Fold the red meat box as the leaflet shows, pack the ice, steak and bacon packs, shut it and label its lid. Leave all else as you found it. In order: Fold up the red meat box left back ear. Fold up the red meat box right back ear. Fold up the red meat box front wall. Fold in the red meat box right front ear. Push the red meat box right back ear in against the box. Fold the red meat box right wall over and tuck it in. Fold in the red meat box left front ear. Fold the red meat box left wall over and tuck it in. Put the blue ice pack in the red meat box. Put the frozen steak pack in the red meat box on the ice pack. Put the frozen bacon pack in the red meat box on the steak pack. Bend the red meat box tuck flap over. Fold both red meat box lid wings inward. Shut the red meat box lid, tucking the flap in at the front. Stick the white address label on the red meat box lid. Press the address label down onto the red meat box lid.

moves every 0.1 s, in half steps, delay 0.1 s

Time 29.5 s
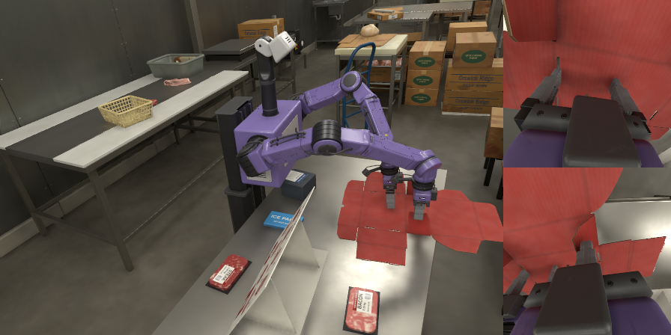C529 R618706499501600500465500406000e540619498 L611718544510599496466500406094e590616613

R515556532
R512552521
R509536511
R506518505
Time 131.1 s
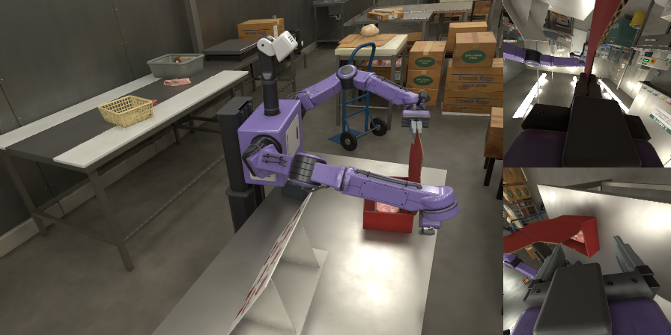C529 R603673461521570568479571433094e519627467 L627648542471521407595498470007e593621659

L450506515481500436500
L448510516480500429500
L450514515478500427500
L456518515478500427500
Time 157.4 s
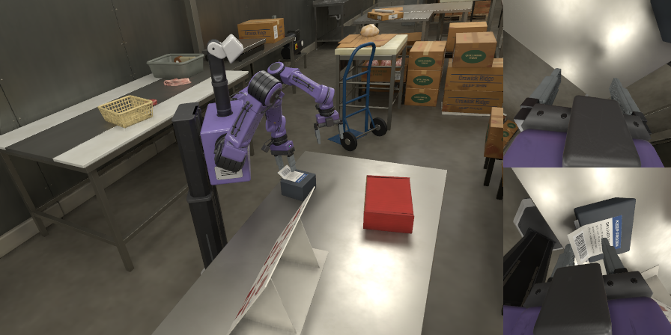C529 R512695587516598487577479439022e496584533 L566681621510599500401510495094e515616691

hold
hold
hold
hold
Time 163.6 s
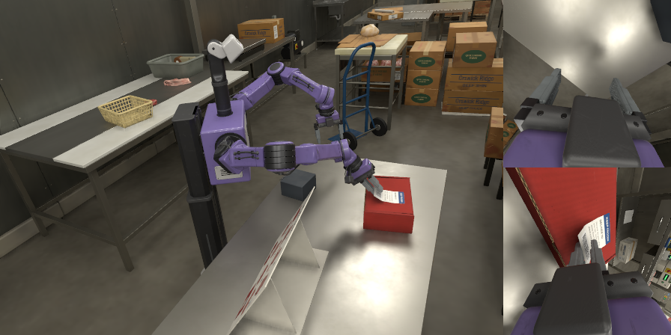C529 R592695528561577480573436476016e501623485 L566682621510599500401510495094e515616691

R450480517500500502500
R448474516501500506500
R467466510506502521500
R492458501510500535500e499482508
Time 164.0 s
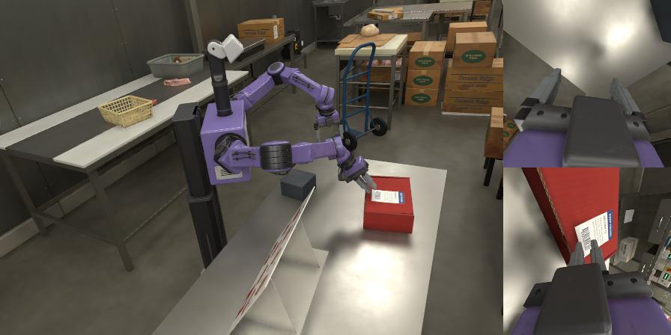C529 R585691530560578480574437475016e497621483 L565681621510599500401510495094e515616691

R533466490513500544500e525486527
R569482479515500546500e552498544
R596498472515500544500e572508560
R606504467516500542500e586520576
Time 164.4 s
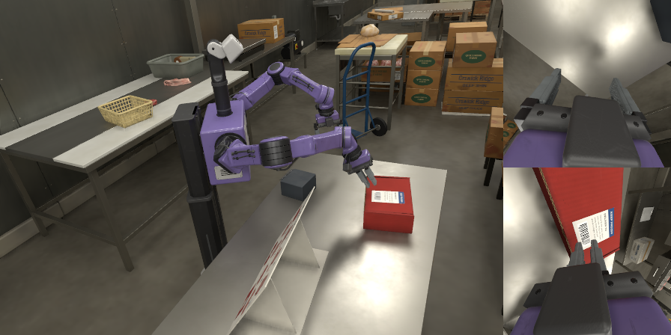C529 R588687529544588485584453472016e500619486 L565681621510599500401510495094e515616691

R608510468514500540500e593534589
R602516469512500536500e594550599
R587534475509500525500
R568552481506500515500
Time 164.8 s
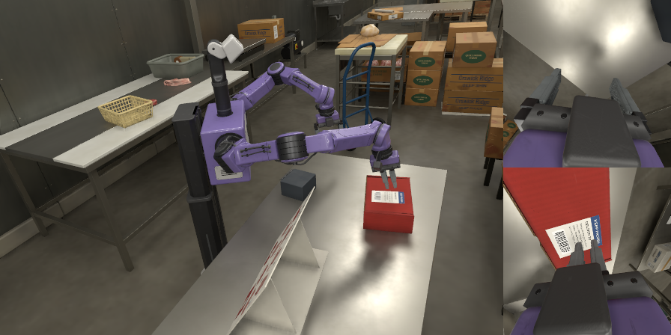C529 R606688523521598492593478469016e517626503 L566681621510599500401510495094e515616691

R546560487
R525556491
R511544493
R502530496
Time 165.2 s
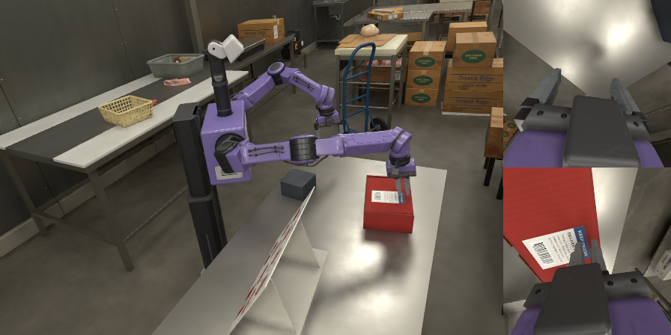C529 R613696521516599495594483469016e522632509 L566682621510599500401510495094e515616691

R500518498
R500510498
R500498498
R496484500
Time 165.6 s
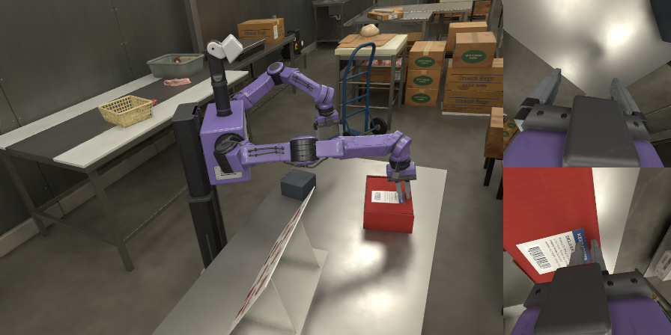C529 R614698521517598495593483469016e523633509 L565681621510599500401510495094e515616691

R477478506
R456476513
R444494518
R448512516
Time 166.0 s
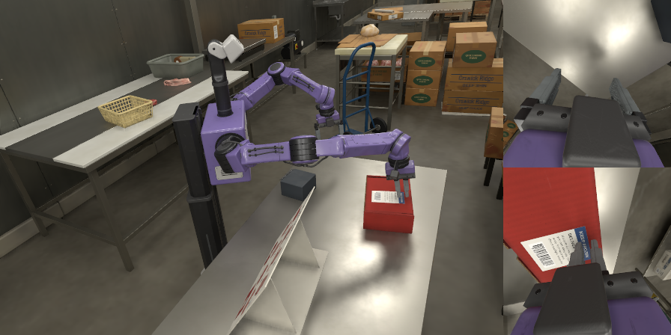C529 R610696522517598494593482469016e519628504 L566682621510599500401510495094e515616691

R465526510
R483528506e494508485
R494522501
hold
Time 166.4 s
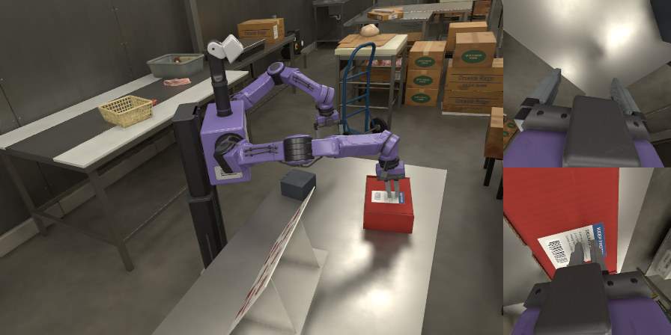C529 R605698524517598494593482469016e517628501 L566682621510599500401510495094e515616691

R498504502
R498496502
R485484506
R471476511
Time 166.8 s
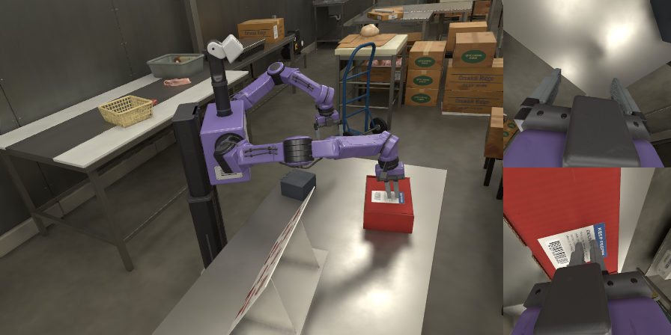C529 R605698524517598494593482469015e517628501 L565682621510599500401510495094e515616691

R452478515
R444494518
R454514515
R473526509
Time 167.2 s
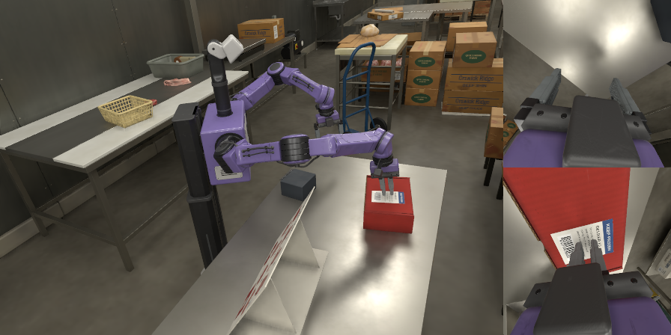C529 R598696526517598494593482469016e513624496 L565681621510599500401510495094e515616691

R490526503
R496520502
hold
R500506500
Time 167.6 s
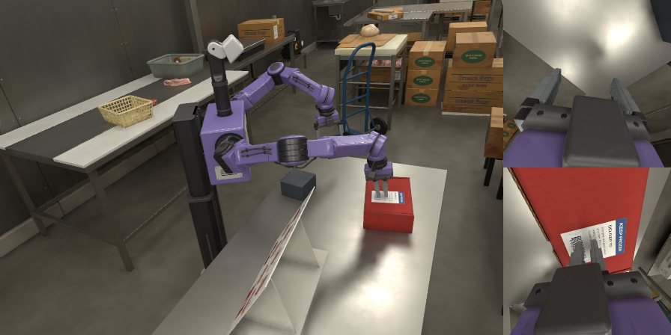C529 R596699527517598494593482469016e512625496 L565681621510599500401510495094e515616691

R500490500e496502496
R500474500
R500470500
hold
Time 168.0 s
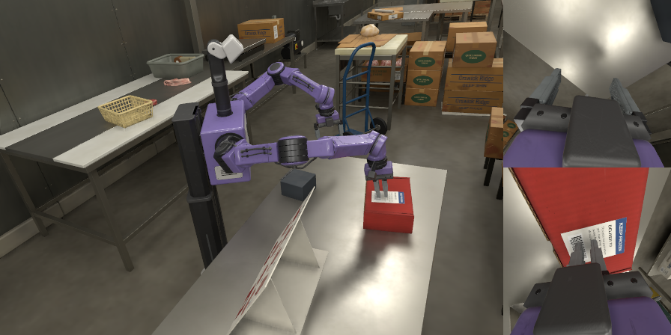C529 R596698527516598494593483469016e512625495 L566682621510599500401510495094e515616692

hold
hold
hold
R500466500500500500540
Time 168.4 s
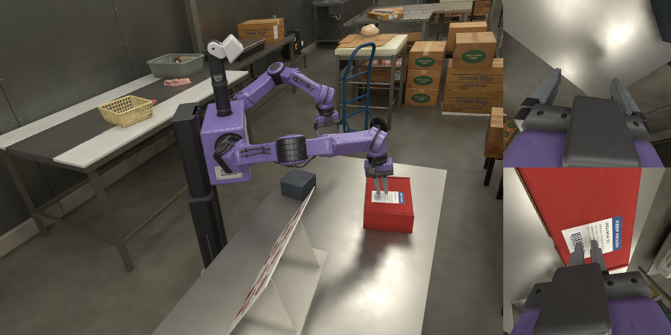C529 R596695527516598494593483469016e512624495 L566681621510599500401510495094e515616691

R498432500500500500540
R485400504500500500540
R469394509500500500538e469460489
R434410519e453462471
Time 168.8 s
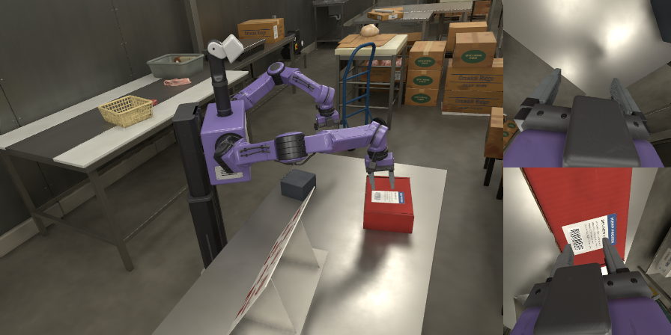C529 R595687527517598494593483469056e511621496 L566682621510599500401510495094e515616691

R401434525e437468455
R374454533e425472446
R359466537e421478445
R355472539e423486449
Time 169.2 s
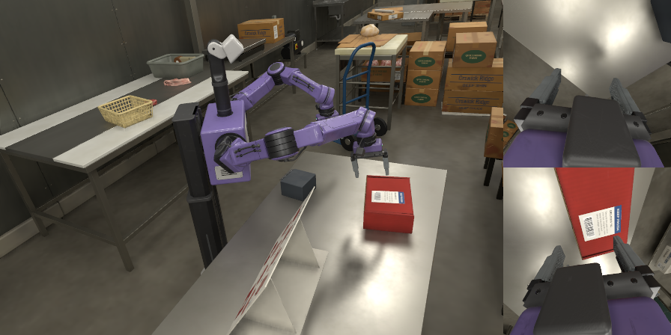C529 R583675530517598495593482469094e502615490 L566682621510599500401510495094e515616691

R353474540e425490454
R353476538e428494460
R353474538e431496464
R353476538e433498469
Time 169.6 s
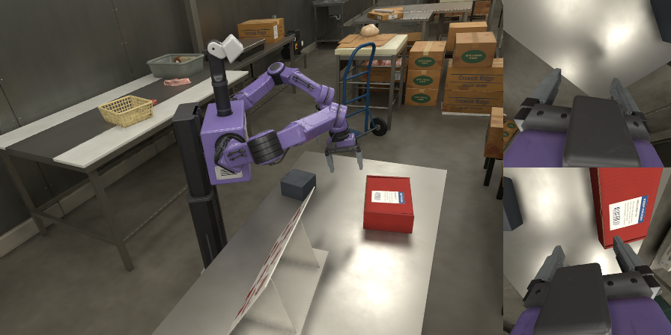C529 R561671536518598495593482469094e490613482 L566682621510599500401510495094e515616691

R361476537e443506472
R396484527e462508480
hold
R475498505
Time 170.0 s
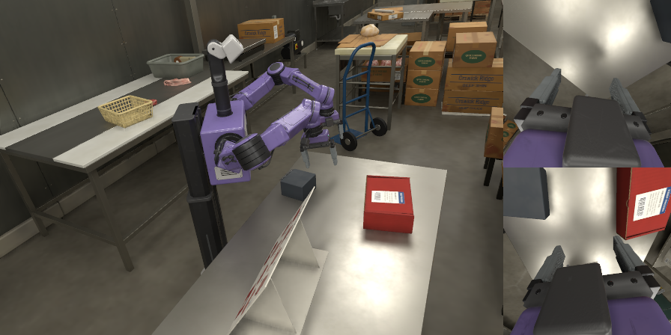C529 R539666542518598494593482469094e480614477 L565681621510599500401510495094e515616691

hold
hold
hold
hold
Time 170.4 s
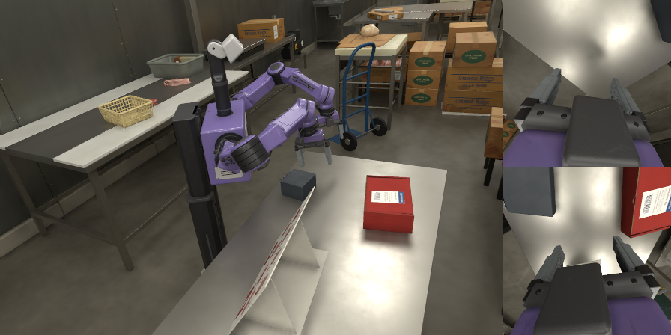C529 R537666543517598495593483469094e480614477 L566682621510599500401510495094e515616691

hold
hold
hold
hold
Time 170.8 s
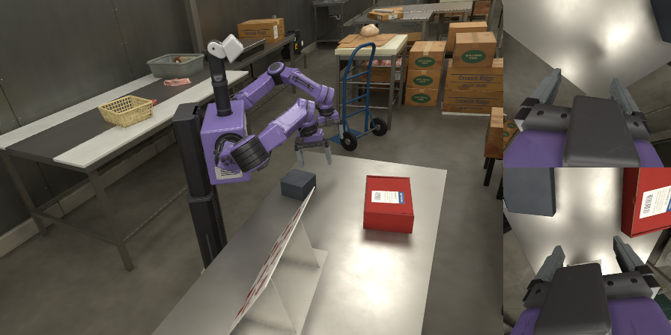C529 R537666543516598495593483469094e480614477 L566682621510599500401510495094e515616691

hold
hold
hold
hold
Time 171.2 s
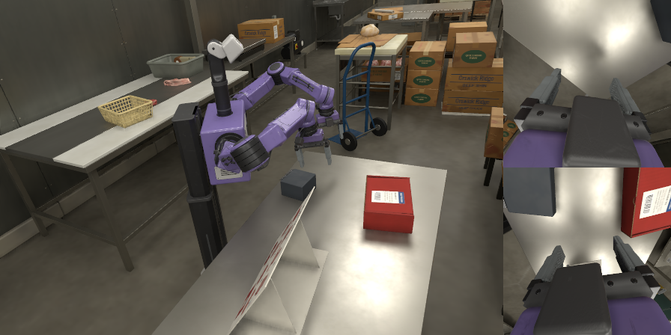C529 R537666543516598495593483469094e480614477 L565681621510599500401510495094e515616691

done
